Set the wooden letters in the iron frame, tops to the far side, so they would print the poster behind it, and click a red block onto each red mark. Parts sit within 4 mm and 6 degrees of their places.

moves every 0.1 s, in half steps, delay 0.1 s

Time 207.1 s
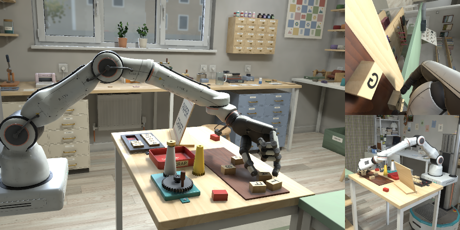C514 R580595470501565424600499501028t521532676i521601678m509561605r486557594l470556585e449518500

R498498498506500501500
R498498498506500499500
R500498498506500499500
R499498496506500501500
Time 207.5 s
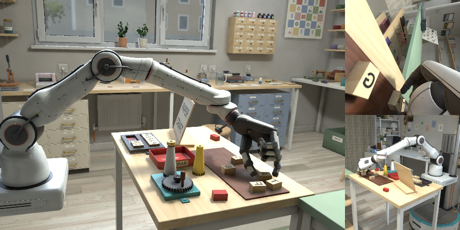C514 R580595470501568427600499501029t521531676i521601678m509561605r485557594l470556585e448517499

hold
R498500500502502500500
Rt500504500i500495500
hold
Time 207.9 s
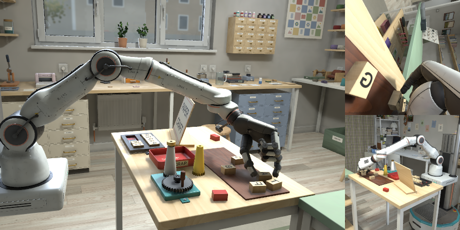C514 R580595470500571429600500500029t521531676i521601678m509561605r485557594l470556585e448517498

R498498498i500495500
Rt500503501i500495500
Ri500495500
R500498498t500501500i500497499
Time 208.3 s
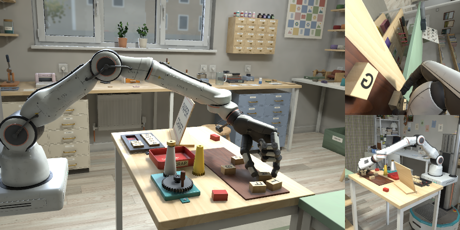C514 R580595470500571429600500500023t521535676i522597678m509561605r485557594l470556585e448517498

Rt501512497i501487497m500500497r500501497l501500497
R498490498t502523494i503478494m500499495r500500496
R498474498t503527492i504475492r500500496l501501496
R496448501t502528492i504473492m500500495r500500496l501501496
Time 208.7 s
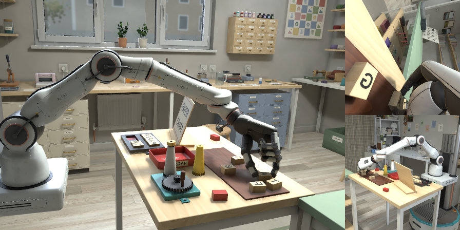C514 R580595470500571429600500500020t521536676i522594678m509561603r486557591l470556583e448517498

R493418504m500500495r500500496
R482396510502498500500r500501496l501501497
R464394522502496500500m500500496r500501496l500501497
R444404535500496498500t503527492m500500496r500501496l500501497
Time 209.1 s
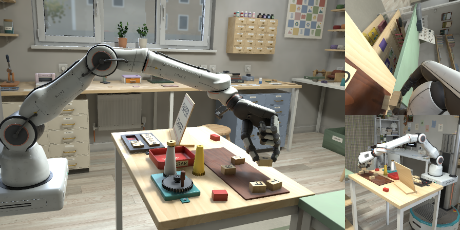C514 R578579471501571429600499501019t521537676i522594678m509561597r486557587l470557578e444511498

R425420548500494498500m500500496r500501496l500501497
R410438555500494498500m500501496r500501496l500501497
R403458561500494498500
R398474566500494498500m500502498r499502498l500501498
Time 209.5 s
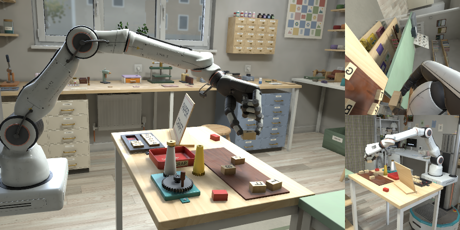C514 R564562481506571430600497506019t521537676i522594678m509561592r486558582l469559574e427498499

R396486564502494500500
R394492565502494500500
R392496565502494500500
R396500564500494500500
